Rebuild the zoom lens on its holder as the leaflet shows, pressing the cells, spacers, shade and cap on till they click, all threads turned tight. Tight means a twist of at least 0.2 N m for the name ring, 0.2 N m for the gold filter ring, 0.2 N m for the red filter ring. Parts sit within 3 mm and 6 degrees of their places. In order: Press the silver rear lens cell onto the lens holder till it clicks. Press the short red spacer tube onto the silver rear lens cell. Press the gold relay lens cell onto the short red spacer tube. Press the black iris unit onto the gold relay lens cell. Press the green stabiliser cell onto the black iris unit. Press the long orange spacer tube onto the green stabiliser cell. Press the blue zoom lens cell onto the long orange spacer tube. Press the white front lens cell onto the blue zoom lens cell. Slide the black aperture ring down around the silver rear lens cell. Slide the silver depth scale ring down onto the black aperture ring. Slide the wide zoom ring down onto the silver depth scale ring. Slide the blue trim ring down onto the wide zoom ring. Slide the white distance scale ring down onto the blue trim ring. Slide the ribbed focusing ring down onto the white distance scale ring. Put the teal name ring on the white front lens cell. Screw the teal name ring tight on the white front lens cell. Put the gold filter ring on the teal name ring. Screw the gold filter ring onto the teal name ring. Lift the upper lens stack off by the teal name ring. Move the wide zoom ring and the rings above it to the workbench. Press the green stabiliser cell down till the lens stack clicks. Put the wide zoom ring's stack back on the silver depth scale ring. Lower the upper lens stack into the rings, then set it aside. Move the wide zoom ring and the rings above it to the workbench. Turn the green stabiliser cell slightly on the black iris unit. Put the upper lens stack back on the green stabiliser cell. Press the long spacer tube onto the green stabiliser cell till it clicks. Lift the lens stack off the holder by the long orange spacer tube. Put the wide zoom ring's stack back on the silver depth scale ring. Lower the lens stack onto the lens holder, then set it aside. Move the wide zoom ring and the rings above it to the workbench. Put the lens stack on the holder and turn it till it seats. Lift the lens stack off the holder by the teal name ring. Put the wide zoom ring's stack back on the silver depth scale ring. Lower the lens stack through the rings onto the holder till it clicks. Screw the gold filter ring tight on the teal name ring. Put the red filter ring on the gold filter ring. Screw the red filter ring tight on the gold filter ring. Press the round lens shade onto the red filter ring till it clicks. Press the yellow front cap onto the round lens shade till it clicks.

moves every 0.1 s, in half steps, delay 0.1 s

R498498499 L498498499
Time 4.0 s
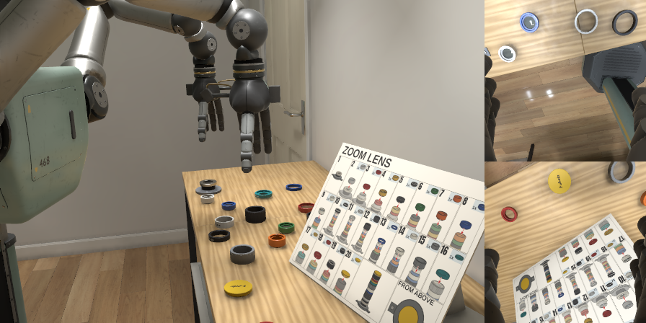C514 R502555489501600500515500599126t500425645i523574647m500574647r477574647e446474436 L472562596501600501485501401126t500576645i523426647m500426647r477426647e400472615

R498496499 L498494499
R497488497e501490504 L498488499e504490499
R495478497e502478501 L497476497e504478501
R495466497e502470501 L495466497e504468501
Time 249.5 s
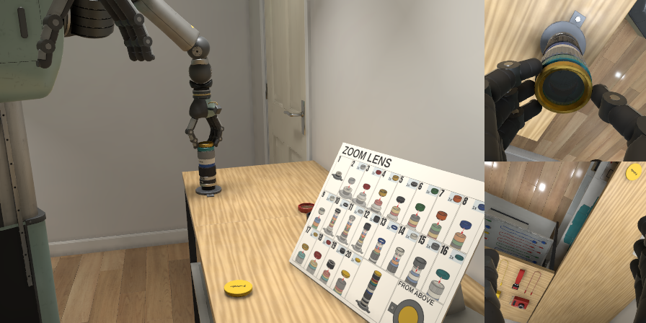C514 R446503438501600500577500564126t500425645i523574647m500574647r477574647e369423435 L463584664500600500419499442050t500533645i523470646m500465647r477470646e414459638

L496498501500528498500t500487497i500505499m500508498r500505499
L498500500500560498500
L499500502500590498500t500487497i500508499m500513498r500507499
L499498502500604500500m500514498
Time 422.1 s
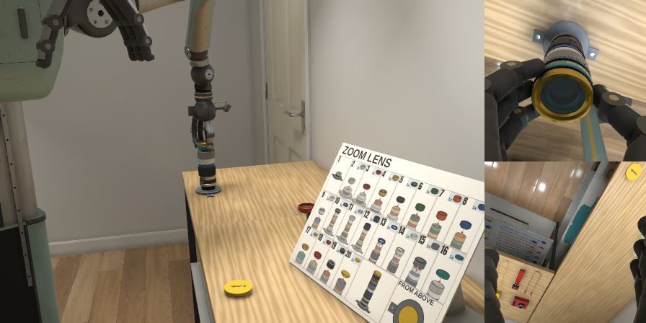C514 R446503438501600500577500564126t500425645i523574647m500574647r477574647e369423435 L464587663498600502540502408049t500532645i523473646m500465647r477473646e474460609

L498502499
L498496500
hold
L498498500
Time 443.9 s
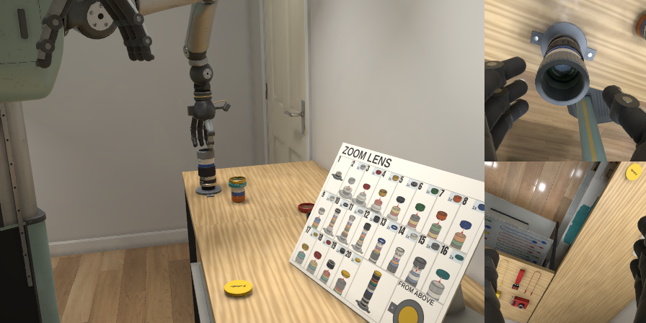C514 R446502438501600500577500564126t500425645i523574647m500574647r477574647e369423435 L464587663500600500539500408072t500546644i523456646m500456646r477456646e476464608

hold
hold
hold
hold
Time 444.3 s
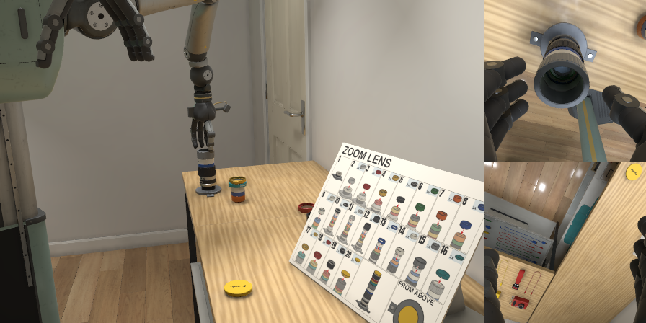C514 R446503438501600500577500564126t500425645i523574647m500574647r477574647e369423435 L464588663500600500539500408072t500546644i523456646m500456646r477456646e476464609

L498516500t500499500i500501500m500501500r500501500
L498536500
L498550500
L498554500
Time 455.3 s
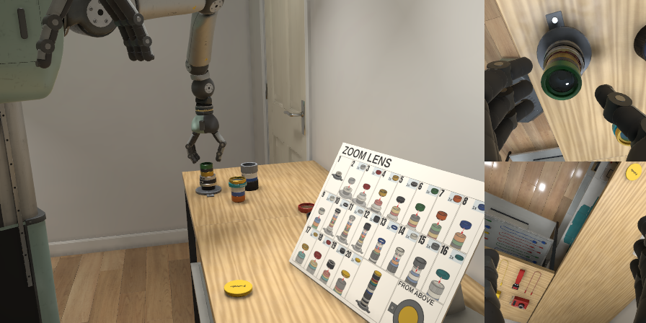C514 R446503438501600500577500564126t500425645i523574647m500574647r477574647e369423436 L464599664500600500599500485058t500538645i523462647m500462647r477462647e474471612

Li500499500m500499500r500499500
hold
hold
hold
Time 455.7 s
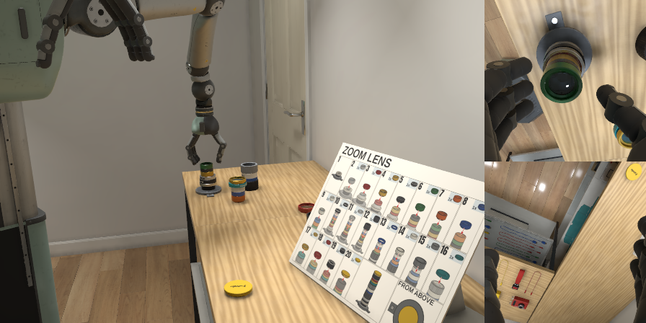C514 R446503438501600500577500564126t500425645i523574647m500574647r477574647e369423435 L464599664500600500599500485061t500540645i523461647m500461647r477461647e474472612

L498504500501500504500t500498500i500503500m500503500r500503500
L498510500499500506500t500495500i500502500r500502500
L498514499t500499500i500501500m500501500r500501500
L496514499t500496500i500503500m500503500r500504500
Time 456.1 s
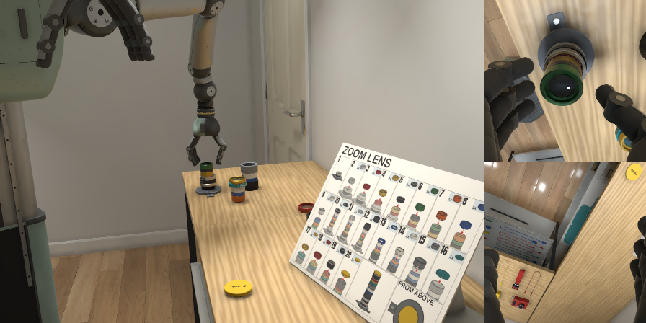C514 R446503438501600500577500564126t500425645i523574647m500574647r477574647e369423435 L464600664497600500599503485058t500539645i523463647m500463647r477462647e474473612

Lt500495500r500503500
Lt500486497i500508499m500508499r500508499
L498498499t500498500i500502500m500502500r500502500
Lt500498500i500504500m500504500r500504500
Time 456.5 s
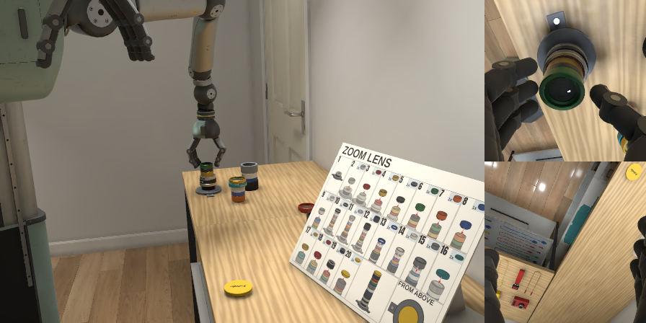C514 R446503438501600500577500564126t500425645i523574647m500574647r477574647e369423435 L464602664497600500599503485049t500533645i523466646m500466647r477466647e474475613

L498498500t500498501i500505500m500506500r500505500
Lt500493500i500509500m500510500r500509500
Li500511500m500500499r500511500
Lt500496499i500501500m500503499r500501500
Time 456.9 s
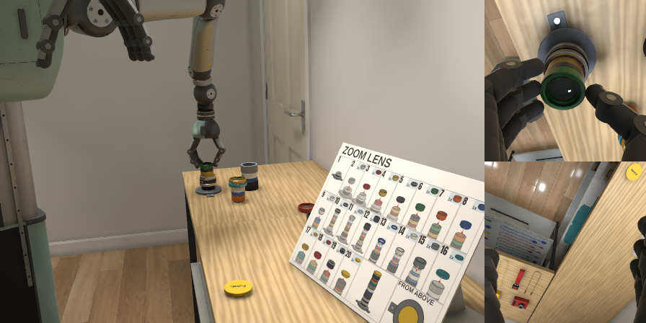C514 R446503438501600500577500564126t500425645i523574647m500574647r477574647e369423435 L464602663497600500599503485042t500529645i523472646m500470647r477472646e474474613

Lt500489497i500502499m500508498r500502499
Lt500482493i500504498m500514497r500505498
Lt500482493i500506498m500515497
Lt500480493i500509498m500520496r500510498
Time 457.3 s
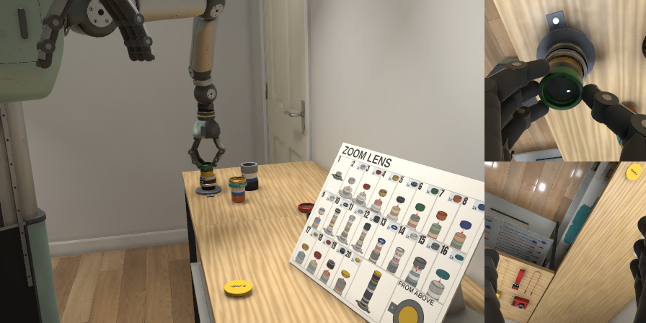C514 R446503438500600500577500564126t500425645i523574647m500574647r477574647e369423435 L464603663497600500599503485037t500524644i523478645m500469647r477478646e474474613

Lt500480493m500521495
Lr500508498
Lm500521495
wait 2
L498498500
L500498500500502500500
L500498500500510500500
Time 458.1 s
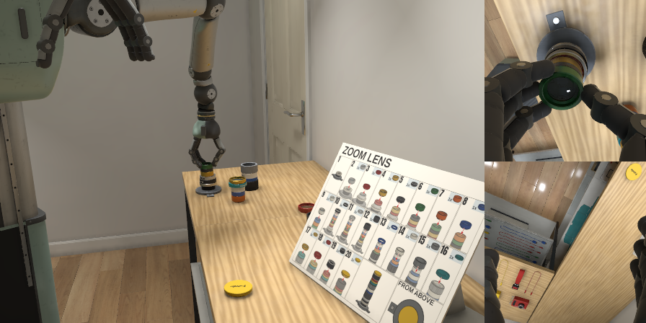C514 R446503438501600500577500564126t500425645i523574647m500574647r477574647e369423435 L464603663497600500599503485037t500524644i523481645m500469647r477480646e474474613

L502498500500518498500
L502498500500526498500
L501498498500530498500
L501498498500534498500
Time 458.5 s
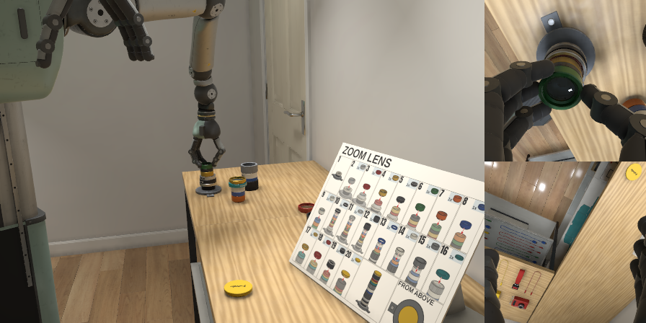C514 R446502438501600500577500564126t500425645i523574647m500574647r477574647e369423435 L464602663497600500596503471037t500523644i523481645m500469647r477480646e474474612

L502498500500536498500
L502498500500536498500
L502498500500534498500
L502498500500528498500
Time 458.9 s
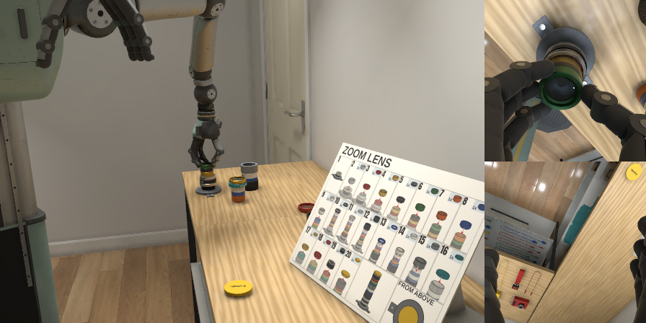C514 R446503438501600500577500564126t500425645i523574647m500574647r477574647e369423436 L464602663497600501585503448037t500523644i523481645m500469647r477480646e475474612

L502498500500520498500
hold
L502498500500504498500
hold
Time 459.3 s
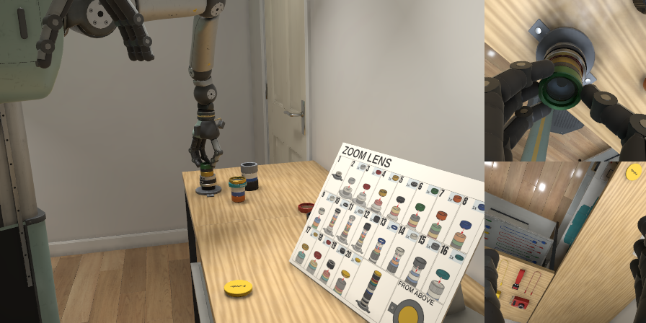C514 R446503438501600500577500564126t500425645i523574647m500574647r477574647e369423436 L464602663497600501579503439037t500523644i523481645m500469647r477480646e475474612

hold
hold
L500498498
L496498499
hold
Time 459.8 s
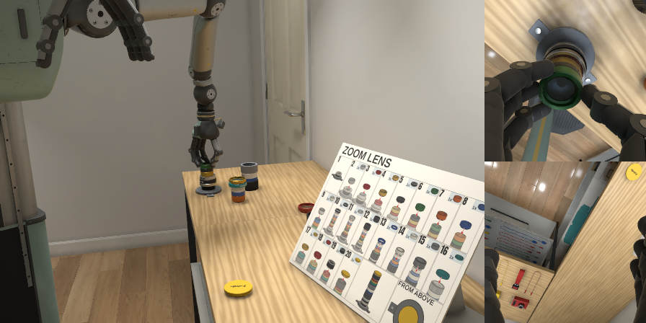C514 R446503438501600500577500564126t500425645i523574647m500574647r477574647e369423436 L464602663497600501579503438037t500523644i523481645m500469647r477480646e475474612

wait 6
L496498499
hold
hold
hold
hold
L498494500t500477490i500508497m500524493r500510496
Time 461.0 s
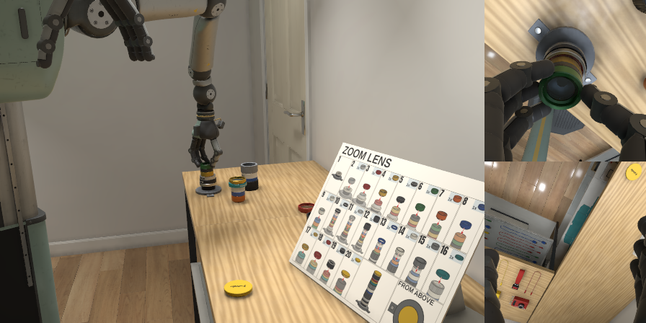C514 R446503438500600500577500564126t500425645i523574647m500574647r477574647e369423435 L464602663498600501579503438037t500523644i523481645m500469647r477480646e475474612

L498492500t500476490
L498492500t500475490i500509497m500526493r500511497
hold
Lr500510497
hold
L498492500
hold
Lt500476491i500507498m500524493r500509497
hold
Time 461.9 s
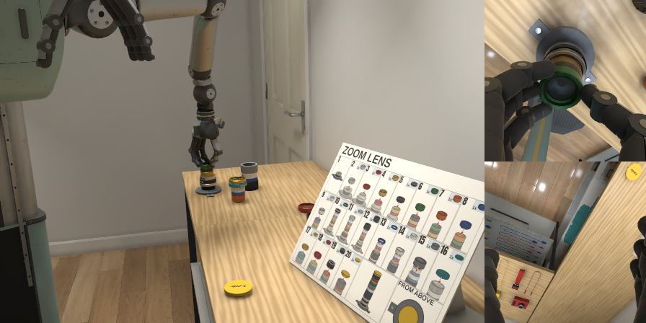C514 R446502438501600500577500564126t500425645i523574647m500574647r477574647e369423435 L464602663498600501579502438036t500523645i523482645m500469647r477481646e475474612

Lt500477491r500508497
L496490501t500478491
L497488503i500506498m500523494
Lt500479492
L496488501t500480492r500507497
Li500505498r500506498
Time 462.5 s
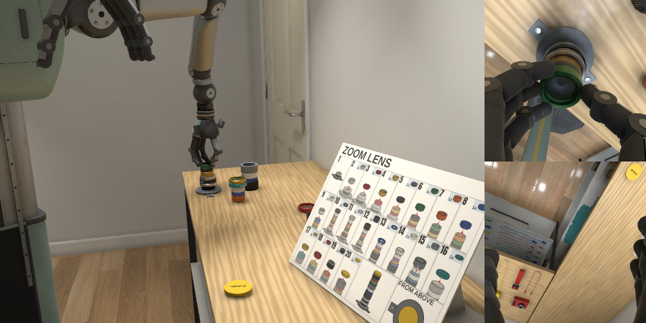C514 R446503438500600500577500564126t500425645i523574647m500574647r477574647e369423435 L464602663498600501579502438036t500523645i523482645m500469648r477481645e475473612

Lt500486495i500503500m500513497r500506499
Lt500488496i500500501m500512498r500502501
Lt500492497i500498501m500511498r500499501
Lt500495498i500496501m500509498r500496501
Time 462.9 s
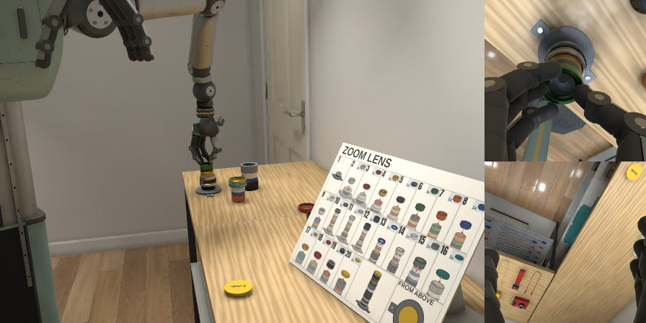C514 R446503438501600500577500564126t500425645i523574647m500574647r477574647e369423435 L464600663498600501579503438024t500516643i523487644m500475647r477488644e475472612

Lt500498499i500495501m500508498r500495501
Lt500501501i500494502m500506499r500494502
L498500500t500502501
L498496500i500497501m500505499
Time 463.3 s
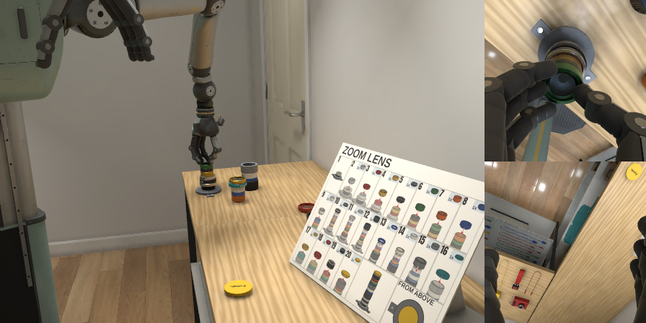C514 R446503438501600500577500564126t500425645i523574647m500574647r477574647e369423436 L464600663498600501579503438024t500517643i523483645m500475647r477485644e475472612

Lt500504500i500496500m500502499r500494501
L498496499t500510501i500492501m500497500r500491501
Lt500513501i500490500m500494499r500489500
L498496499t500511501m500494500
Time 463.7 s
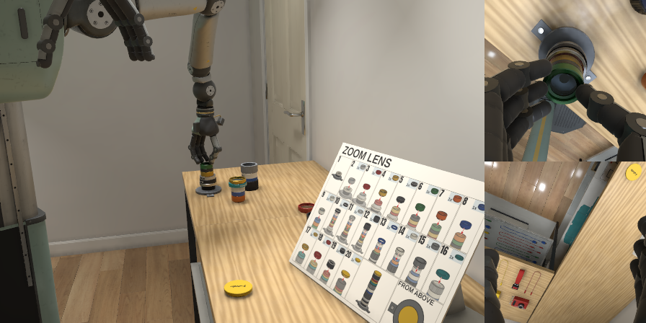C514 R446503438500600500577500564126t500425645i523574647m500574647r477574647e369423436 L464600663498600501579502438028t500521644i523478646m500475647r477478646e475472611

Li500495500m500496500r500495500
hold
Lt500502500
L496500501500496500500t500502500i500499500m500499500r500499500
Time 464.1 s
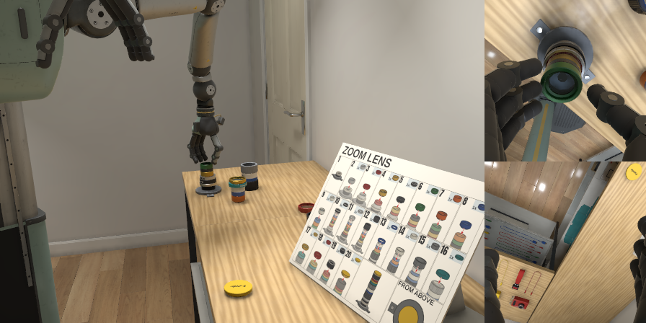C514 R446503438501600500577500564126t500425645i523574647m500574647r477574647e369423435 L464599663498600501578502438043t500531645i523470646m500470647r477470646e475472611

L496498501500472498500t500505500i500495500m500495500r500495500
L496498501497446497500t500509500i500492500m500492500r500492500
L496496499499434496500i500492500m500492500r500492500
L494496501500436498500
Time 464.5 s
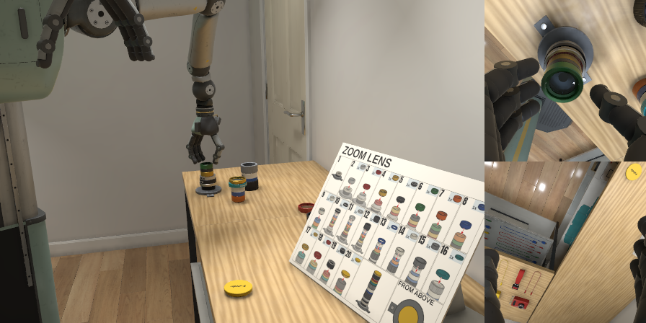C514 R446503438501600500577500564126t500425645i523574647m500574647r477574647e369423435 L464599663499600500590501456051t500535645i523466646m500466647r477466647e475472612

L496498501500460500500
L496500501
L498500499
hold
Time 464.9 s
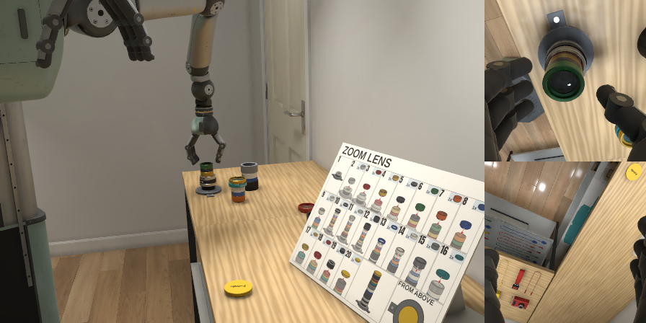C514 R446503438501600500577500564126t500425645i523574647m500574647r477574647e369423435 L464599663499600500599501485061t500540645i523461646m500461647r477461647e474472612

hold
hold
L498510500t500498500i500501500m500501500r500501500
L498522500t500494500i500503500m500503500r500503500
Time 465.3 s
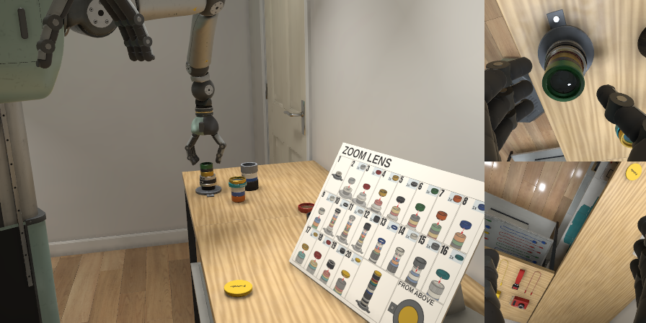C514 R446503438501600500577500564126t500425645i523574647m500574647r477574647e369423435 L464599663499600500599501485061t500540645i523461646m500461647r477461646e474472612

L498524500t500497500
L499518502t500496500
L498508500t500487497i500507499m500507499r500507499
Lt500499500i500502500m500502500r500502500
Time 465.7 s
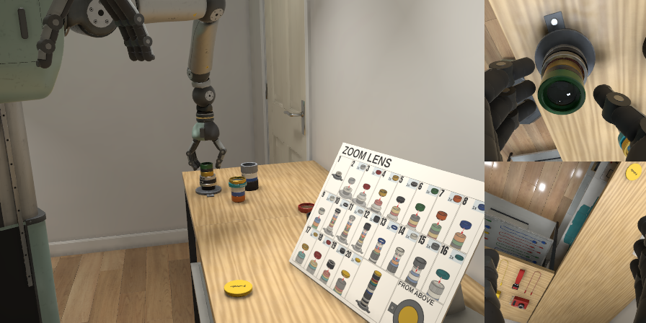C514 R446503438501600500577500564126t500425645i523574647m500574647r477574647e369423435 L464604664499600500599501485056t500537645i523464646m500464647r477464647e474477613

Lt500494499i500504500m500504500r500504500
Lt500501501i500501500m500501500r500501500
Lt500496501i500504500m500505500r500504500
Lt500494501i500507500m500507500r500507500
Li500510500m500510500r500510500
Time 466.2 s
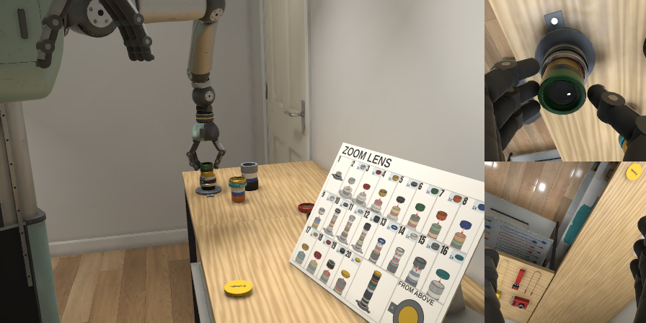C514 R446503438501600500577500564126t500425645i523574647m500574647r477574647e369423435 L464604663499600500599501485044t500530645i523469646m500469646r477469646e474477613

L498500500i500510500m500499500r500510500
Lt500501500i500504501r500504501
Li500504500r500504500
Lt500490497i500503499m500509499r500503499
